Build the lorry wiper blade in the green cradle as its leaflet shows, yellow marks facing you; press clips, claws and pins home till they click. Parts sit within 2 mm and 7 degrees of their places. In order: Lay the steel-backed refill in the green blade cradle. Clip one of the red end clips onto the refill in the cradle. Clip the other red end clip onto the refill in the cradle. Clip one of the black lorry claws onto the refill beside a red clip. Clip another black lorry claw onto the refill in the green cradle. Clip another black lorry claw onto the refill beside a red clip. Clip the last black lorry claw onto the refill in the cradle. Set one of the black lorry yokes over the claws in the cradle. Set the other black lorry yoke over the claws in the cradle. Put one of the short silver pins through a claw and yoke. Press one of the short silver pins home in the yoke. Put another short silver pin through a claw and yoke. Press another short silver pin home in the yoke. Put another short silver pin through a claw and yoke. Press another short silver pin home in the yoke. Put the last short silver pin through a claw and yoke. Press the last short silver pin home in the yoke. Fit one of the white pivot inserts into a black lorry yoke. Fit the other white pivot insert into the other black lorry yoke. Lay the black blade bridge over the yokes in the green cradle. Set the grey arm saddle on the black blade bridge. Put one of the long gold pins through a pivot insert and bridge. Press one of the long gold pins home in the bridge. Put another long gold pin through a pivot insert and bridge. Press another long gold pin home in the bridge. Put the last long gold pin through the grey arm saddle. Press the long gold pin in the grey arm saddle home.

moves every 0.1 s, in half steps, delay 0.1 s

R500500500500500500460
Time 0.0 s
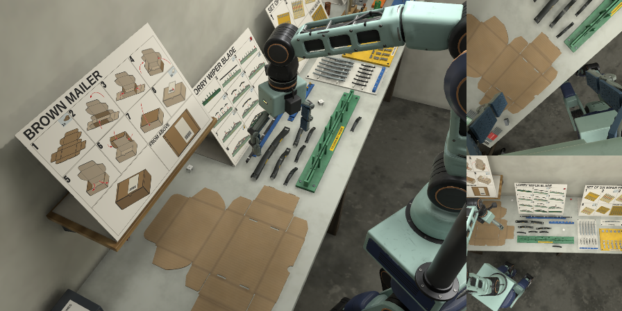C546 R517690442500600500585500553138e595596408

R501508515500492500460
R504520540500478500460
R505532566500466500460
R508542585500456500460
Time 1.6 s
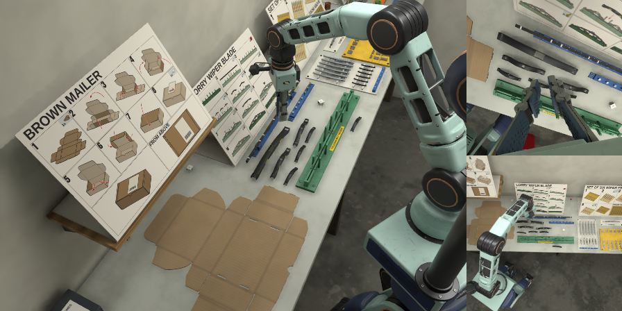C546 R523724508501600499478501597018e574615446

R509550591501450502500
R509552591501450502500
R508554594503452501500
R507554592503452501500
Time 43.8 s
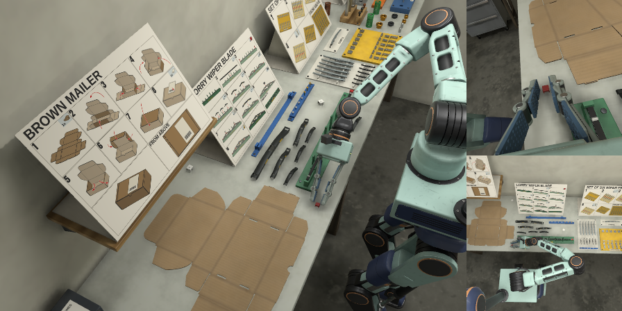C546 R548757448465563430411501545021e638669533

R472482507544500476500e369336439
R478494504550500474500e353332402
R490502498550500474500e357344369
R504504494548500475500e371368347
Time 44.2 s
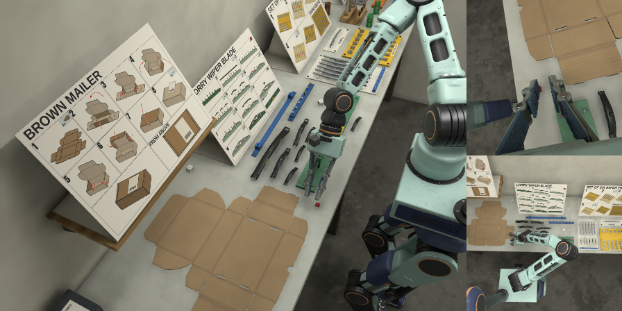C546 R543753449478586453411502546021e612635519

R515508490547500477500
R521510488543500479500
R520508486538500482500e432470395
R515506490528500484500e449490431
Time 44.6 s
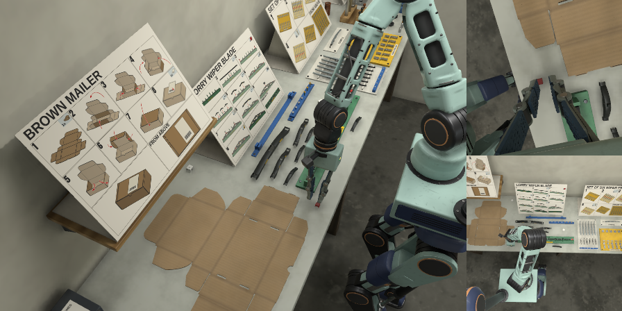C546 R546755448494599486411501546021e588613487

R507504497516500492500e472498465
Re490502489
hold
hold
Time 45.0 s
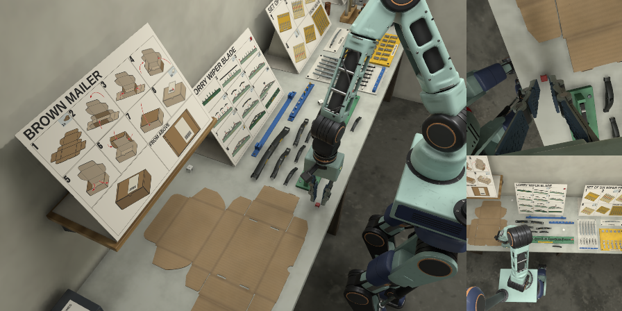C546 R548756447501600500411501546021e582611478

R501514502499504498500
R502528504499508498500
R501526502499508498500
R500516500
